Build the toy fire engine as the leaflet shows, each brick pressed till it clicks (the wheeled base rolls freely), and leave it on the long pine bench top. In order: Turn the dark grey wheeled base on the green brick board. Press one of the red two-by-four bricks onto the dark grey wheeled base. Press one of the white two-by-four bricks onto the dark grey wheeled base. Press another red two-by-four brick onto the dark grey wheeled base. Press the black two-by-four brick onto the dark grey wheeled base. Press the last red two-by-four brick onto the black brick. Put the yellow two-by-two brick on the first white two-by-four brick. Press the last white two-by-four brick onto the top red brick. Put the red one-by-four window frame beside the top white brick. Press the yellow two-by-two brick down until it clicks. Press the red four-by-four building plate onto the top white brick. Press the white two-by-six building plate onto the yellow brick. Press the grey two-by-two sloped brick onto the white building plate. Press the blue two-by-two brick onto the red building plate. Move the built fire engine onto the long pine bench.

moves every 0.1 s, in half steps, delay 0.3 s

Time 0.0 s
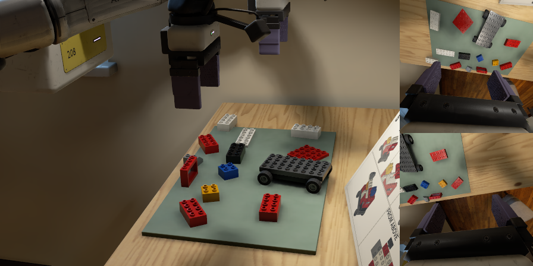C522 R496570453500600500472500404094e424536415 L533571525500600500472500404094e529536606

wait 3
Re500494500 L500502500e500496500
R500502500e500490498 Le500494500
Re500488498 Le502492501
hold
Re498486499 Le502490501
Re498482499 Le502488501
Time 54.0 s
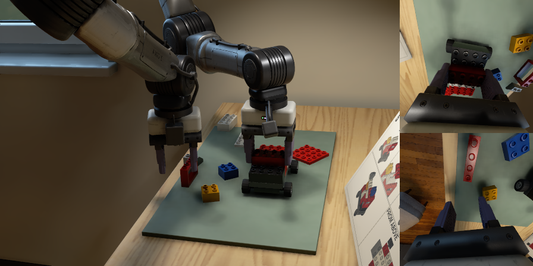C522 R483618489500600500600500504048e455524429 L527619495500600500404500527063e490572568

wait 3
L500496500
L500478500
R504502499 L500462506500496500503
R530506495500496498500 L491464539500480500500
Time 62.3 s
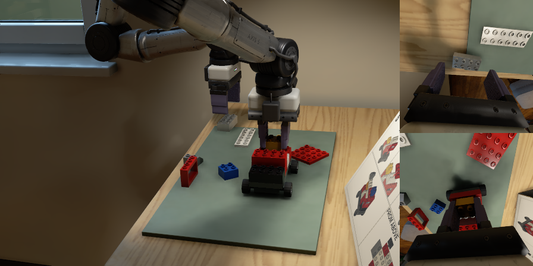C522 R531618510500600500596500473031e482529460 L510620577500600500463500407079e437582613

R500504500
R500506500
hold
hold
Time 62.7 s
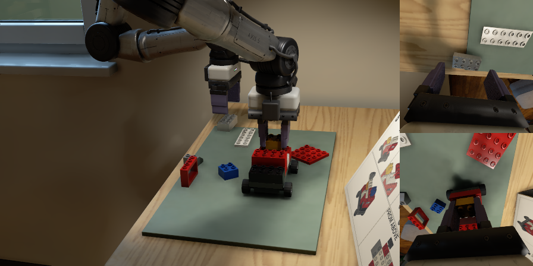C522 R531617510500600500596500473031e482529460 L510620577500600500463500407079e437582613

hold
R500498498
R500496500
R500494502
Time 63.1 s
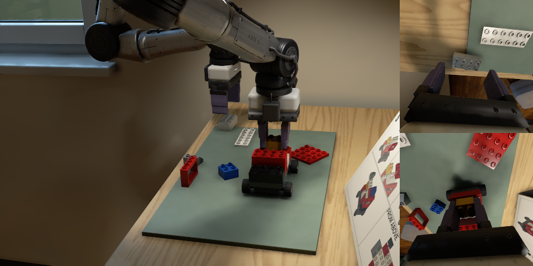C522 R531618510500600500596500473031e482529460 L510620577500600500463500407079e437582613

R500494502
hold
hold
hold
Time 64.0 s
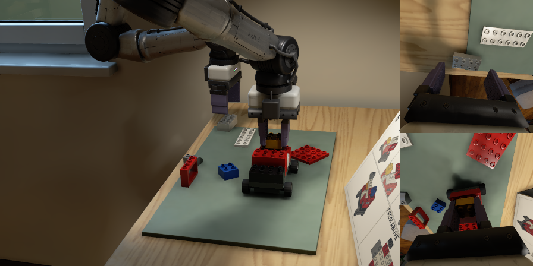C522 R531617510500600500596500473031e482529460 L510620577500600500463500407079e437582613

R500502500
hold
hold
R500502500500492500500
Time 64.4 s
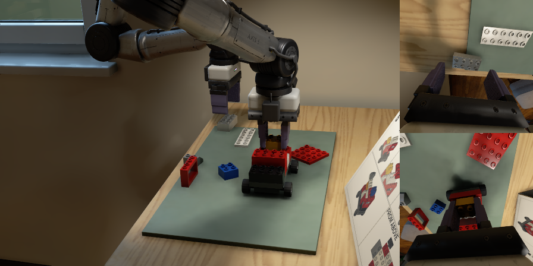C522 R531618510500600500596500473031e482530460 L510620577500600500463500407079e437582613

R500502500500488500500
R498502500498504500500e505494503
R498500500498522500500
R500500500500512500500
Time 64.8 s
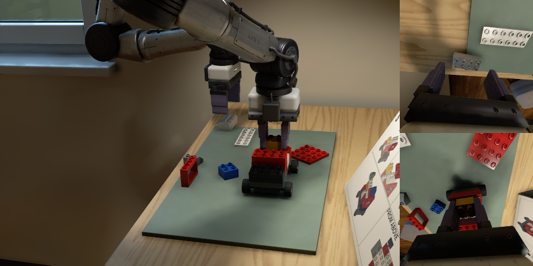C522 R531618510500600500597500475031e482530460 L510620577500600500463500407079e437582613

R500500500500494500500
hold
hold
hold
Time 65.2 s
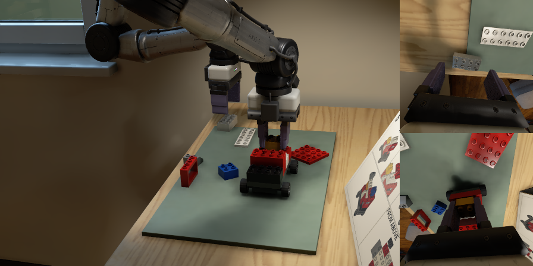C522 R531618510500600500595500469031e482529460 L510620577500600500463500407079e437582613

hold
R500504500 L500526500
R500510500 L502550500
R500514498 L500556500
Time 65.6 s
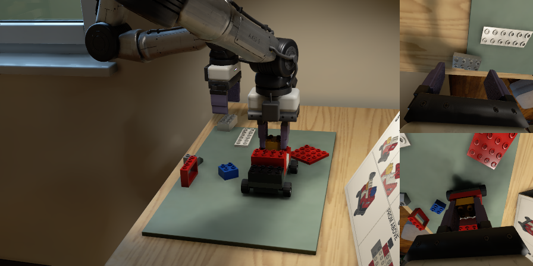C522 R531618510500600500596500472031e482529460 L510620577500600500463500407079e437582613

R500516498 L500544500
L500526500
hold
hold
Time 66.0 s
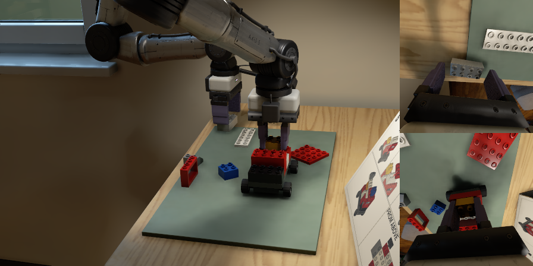C522 R531619510500600500596500472031e482530461 L510628577500600500463500407079e437582613

L498498500500500500470
hold
hold
hold
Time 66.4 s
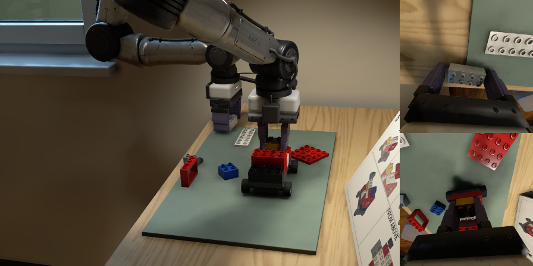C522 R531619510500600500596500472031e482530461 L510631577500600500463500407079e437582613

hold
hold
hold
hold
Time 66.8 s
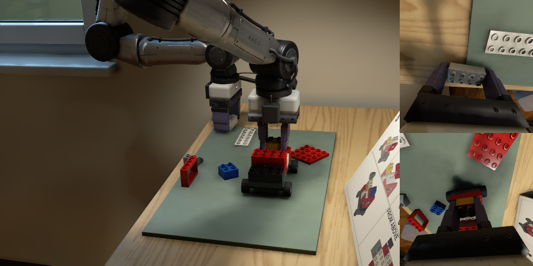C522 R531619510500600500596500473031e482530461 L510631577500600500463500407068e437582613

hold
hold
R500506498
R500502498500500500514
hold
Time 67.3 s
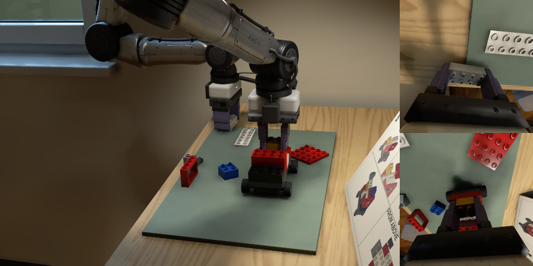C522 R531619510500600500596500473031e482530461 L510631577500600500463500407062e437582613

hold
hold
hold
hold
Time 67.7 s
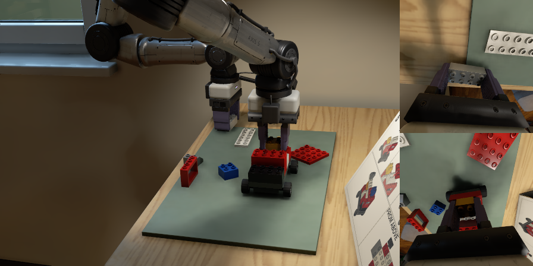C522 R531619510500600500596500473031e482530461 L510631577500600500463500407062e437582613

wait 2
R500498500 L502494500
L502466500
R500494500 L501432496
R498474499 L504408476500508500500
R490450494500504500535 L512402449500520500500
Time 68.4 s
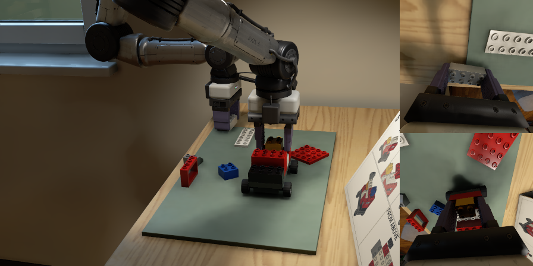C522 R531619510500600500596500473045e482530461 L510631577500600500463500407062e437582613

R457450476500524500500 L521430412500542500500
R420466461500546500500e458476424 L526464384500562502500
R393488451500556500500e439490416 L525488370500572502500
R386496449500558500500e427500417 L526496367500572500500
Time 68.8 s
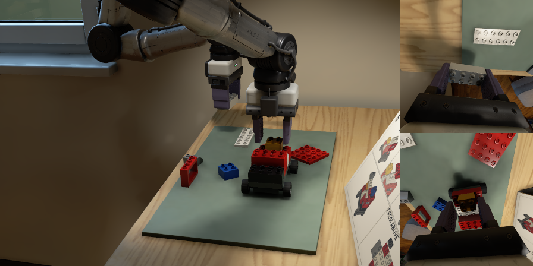C522 R530613510500600500596500472045e482527458 L511614572501600500457500410062e440583610

R383502447500560502500e416510422 L528500367500570500500
R383504447500560502500e409512428 L529500365498570500500
R390514450500560502500 L529500363498570500500
R402526457500556500500 L529500363498570500500
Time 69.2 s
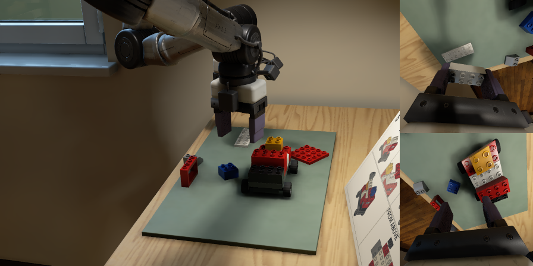C522 R511609501501600500579499439066e470524441 L516609546500600501420501440062e460585601

R432540470500538500500 L529500365498564500500e574462409
R463546485 L529502371498558500500
R488532493500504502500 L523506395498550499500
L515510428498544499500
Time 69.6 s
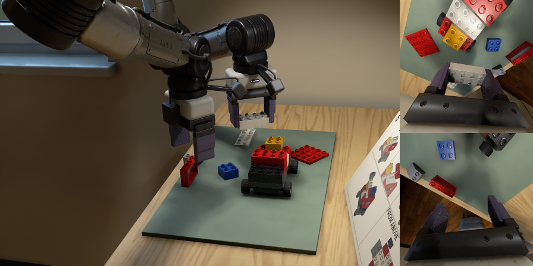C522 R490610492500600500551500414080e451528428 L521609522500600501402500480062e479581585

R500502502500500500500 L506508466498526500500
R499500502 L501504487498510500500
hold
hold
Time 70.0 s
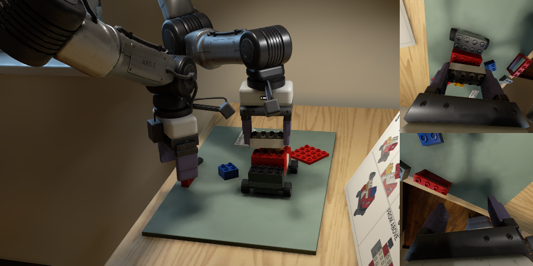C522 R483618488500600500540500408080e446531428 L527610496501600501403501524062e490573569

L500506500
L500512500
L500512502
L500508500
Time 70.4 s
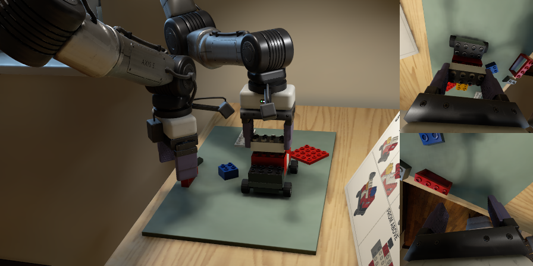C522 R483618489500600500540500408080e446531428 L527611495501600500404501528062e491572568

L500504500
hold
hold
L500506502
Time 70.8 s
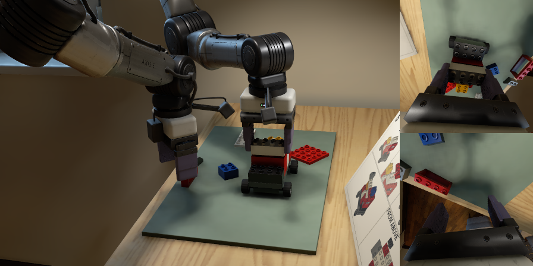C522 R483618489500600500540500408080e446531428 L527613495500600500404500528062e491572568

L500510502
L501516504
L501520506
L502524508502500500500
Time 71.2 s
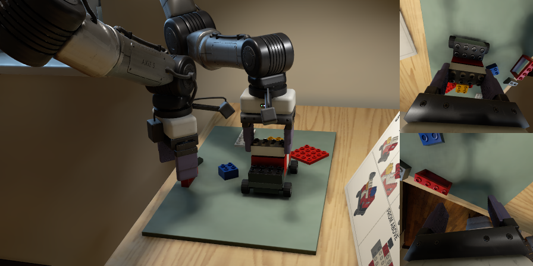C522 R483618488500600500540500408080e446531428 L527613495500600500404500528062e491572568

L502526510
L502522508
hold
hold
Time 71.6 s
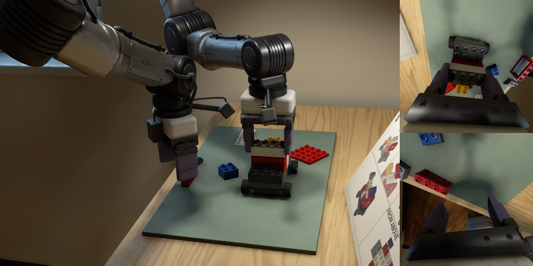C522 R483618488500600500540500408080e446531428 L527614495500600499404500528062e491572568

L501512504
L500504502500500500514
L500502500
hold
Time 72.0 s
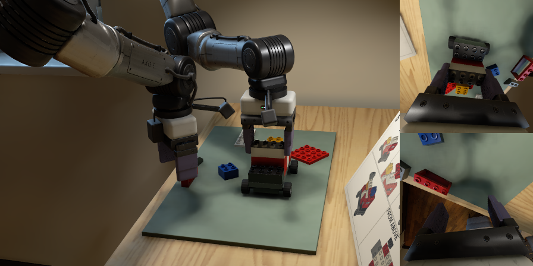C522 R483618488500600500540500408080e446531428 L527614495500600500404500528062e491572568

hold
hold
hold
R501500504500504500500
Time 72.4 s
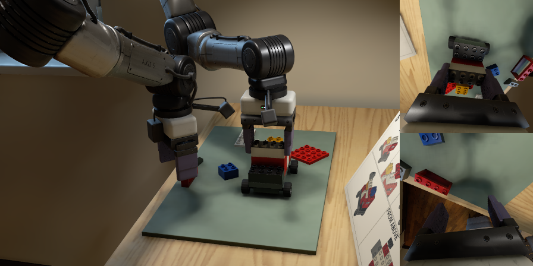C522 R483618489500600500540500408080e446531428 L527614495500600500404500528062e491572568

R504498522500524500500
R507496544500548500500
R511494561500568500500e514540531
R513494567500578500500e516544537 L500494502
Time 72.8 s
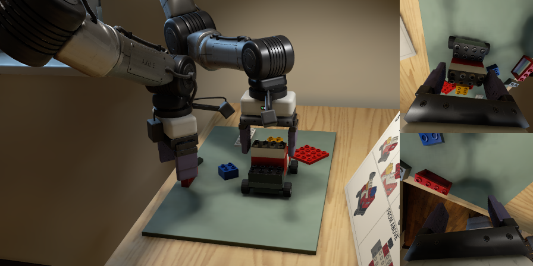C522 R483618489500600500539500408080e446531428 L527614495500600500404500528076e491572568

R511494561500570500500 L506470509
R508496549500556500500 L518448520
R505498530500532500500 L545456557500502500500
R502498510500512500500 L575482590500504500500
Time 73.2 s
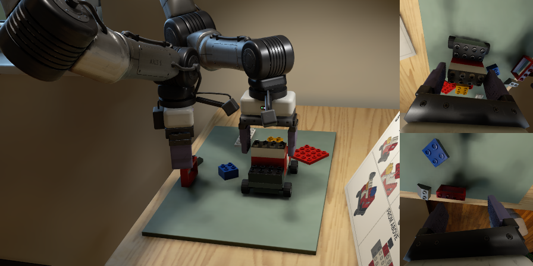C522 R485616500500600500496500400080e449539434 L527614495500600500404500528076e491572568

R500500502 L582514603
L573536591500504500500
L546556560
L524562531
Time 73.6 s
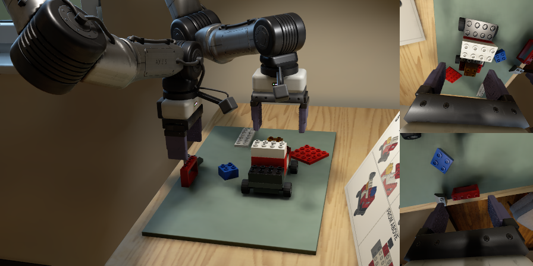C522 R486616506500600500470500405080e450544438 L536606506500600499404500529076e496574576

L506542509
hold
L500500500
hold
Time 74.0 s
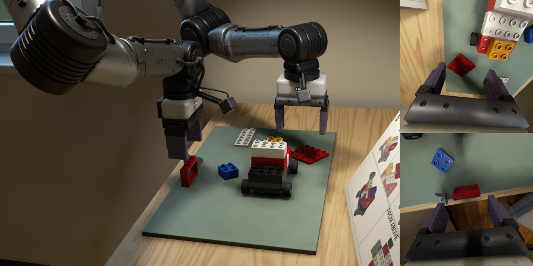C522 R486616507500600500470500405080e449545438 L547616519500600499405500531076e500575587

R500504500
R500522500
R500542500
R500548500
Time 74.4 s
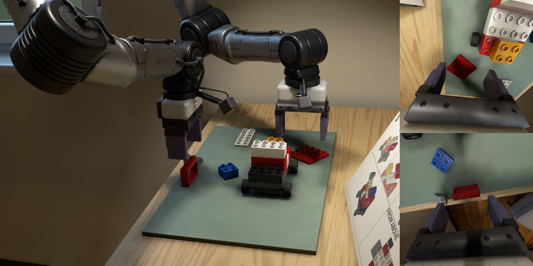C522 R486616507500600500470500405080e449544438 L547618520500600499405500531076e500575587

R500546500
R500542500e499514511
R500538500e501512510
R502522500500500498500e500506506
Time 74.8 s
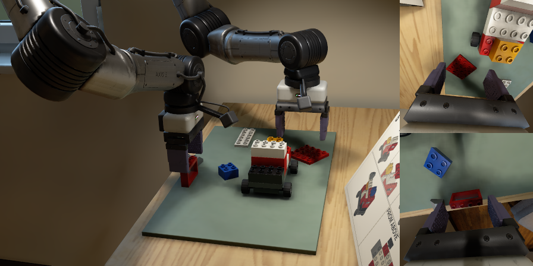C522 R487624507500600500470500405080e449548440 L547618520500600499405500531076e500575587

hold
hold
R498500500500500500470
R498500500
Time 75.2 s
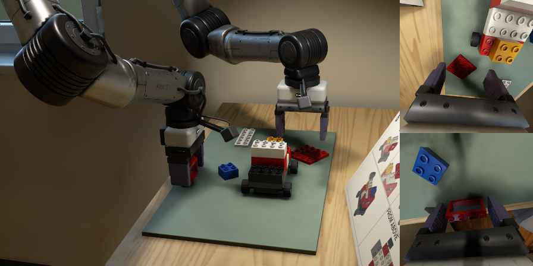C522 R487630507500600500470500405080e449550442 L547618520500600499405500531076e500575587

hold
hold
hold
hold
hold
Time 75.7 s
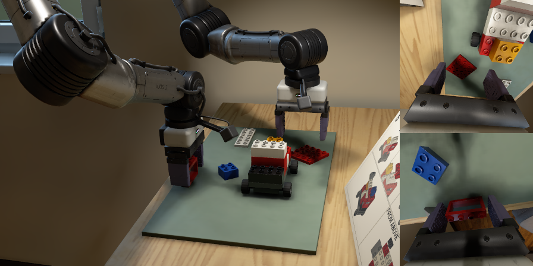C522 R486630507500600500470500405079e448550443 L547618520500600499405500531076e500575587

hold
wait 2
R505464497
R511432493500496500500
R527428483500476500500 L501500498
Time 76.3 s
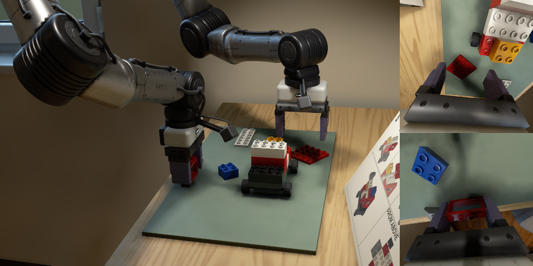C522 R486630506500600500470500405063e448550442 L547618520500600499405500531076e500575587

R540446477500450500500e538444480
R552466470500432500500
R560480466500424500500 L500496500502500500460
R563492463500420502500 L493480496502500501460
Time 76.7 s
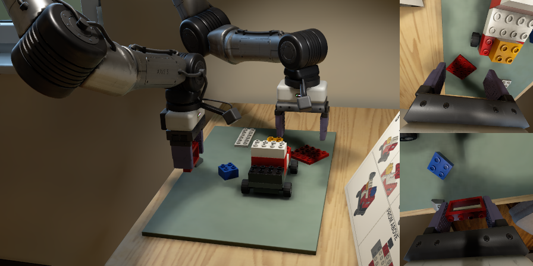C522 R489620505501600500477500403063e450545439 L547618519500600499405500531076e500575587

R564496461500418500500 L481462488500498502460
R568498460500418500500e539456507 L456464472500496500500
R566498460500418500500e540460510 L432478462502496500500e458510474
R566498460500418498500e536466513 L430494462502496500460
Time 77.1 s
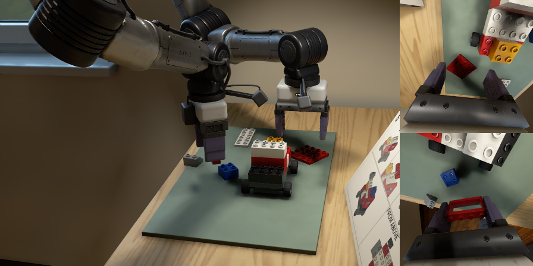C522 R500615498500600500529500404063e459534437 L546616519500600500405500531076e500575586

R562498461500420498500 L447504472502496500460
R556498467500430500500 L474504486500498500461
R545498474500446500500
R525500485500468498500
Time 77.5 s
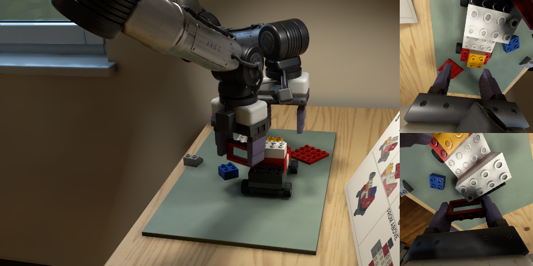C522 R514615489500600501578500437063e467526439 L535611513500600501404500528052e494577582

R509500496
hold
hold
R500506500 L500508500
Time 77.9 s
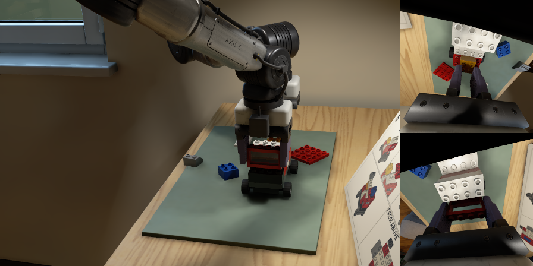C522 R524614484500600501596500472063e470523441 L532611511500600501404500527016e491577581

R498510500 L500516500
R498510500 L498518500502500500500
L498512500
R502504500
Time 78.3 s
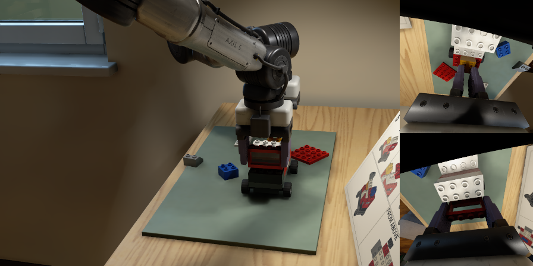C522 R524615484501600500596500473063e470523441 L532612511500600501404500527013e491577581

R500504500
hold
R500502500
R500502500
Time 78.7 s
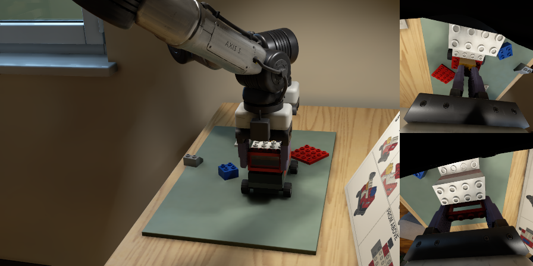C522 R524616484501600500596500472063e470524442 L531614511500600501404500527013e491577581

hold
hold
R500504500
R500508500 L500504500
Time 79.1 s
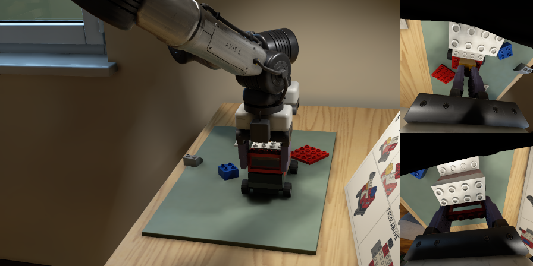C522 R524617484501600500596500472063e470525442 L531614511500600501404500527013e491577581

R500512500498500500500
R500516500
hold
R500512500
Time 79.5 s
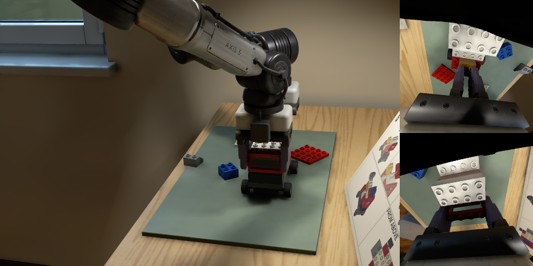C522 R524617484500600501596500472063e470525442 L531614511500600501404500527013e491577581

hold
hold
hold
R500506500
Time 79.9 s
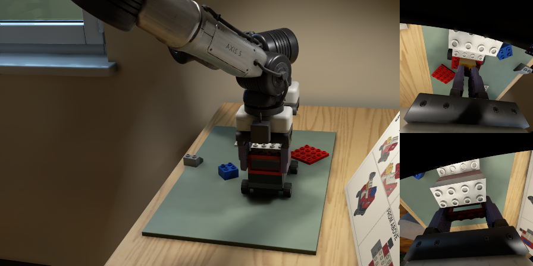C522 R524617484500600500596500472063e470525442 L531614511500600501404500527013e491577581

R500502502502500500514 L500502502
hold
R500500500
R500500500
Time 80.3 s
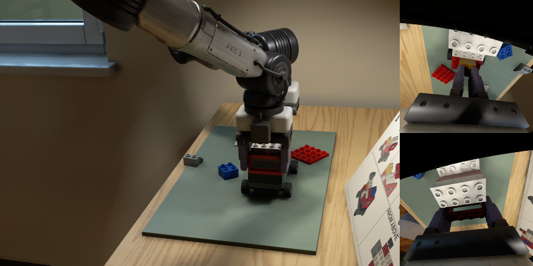C522 R524617484500600500596500472063e470525442 L531614511500600501404500527013e491577581

hold
hold
hold
hold
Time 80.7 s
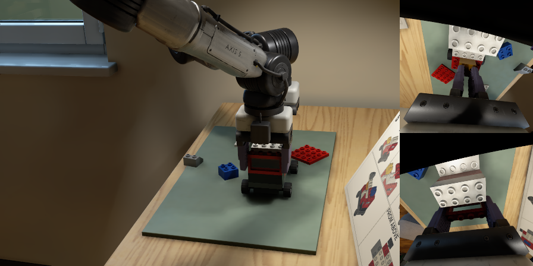C522 R524617484500600501596500472070e470525442 L531614511500600501404500527013e491577581

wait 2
R500496500 L502496500
R500476500 L502478501
R500454498e502468485 L510458506500504500540
R502442485e498458478 L536464526498530500540
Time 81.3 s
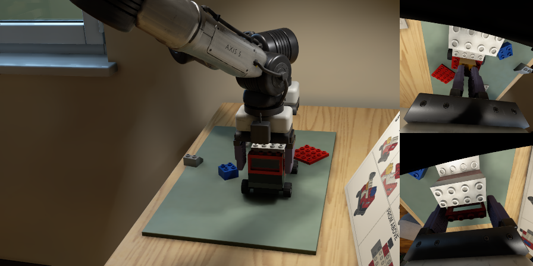C522 R524617484500600501596500472077e470525442 L531614511500600501404500527013e491577581

R505444464500498500500 L562482550498556500540
R509466421 L579496567500568500540
R511488382 L578500565500566502540
R510500361498498500500 L559512547499552502540
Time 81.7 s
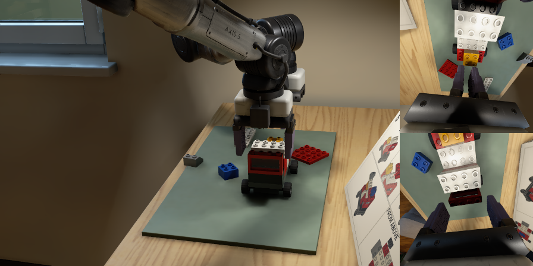C522 R524608482500600500596500473077e470520439 L536608514500600500409500541013e495577583

R511504373e471494476 L538526529498534500540
R506522418e488506493 L516542514500516500540
R502536460 L503550505500506500534
R499530490 L499552502
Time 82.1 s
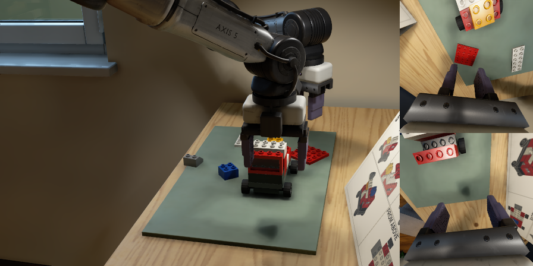C522 R526605458500600500597500474077e463516431 L550609526500600500433500575041e508573595

R500512498 L499546502
R502502500500500500500 L500528500
hold
hold
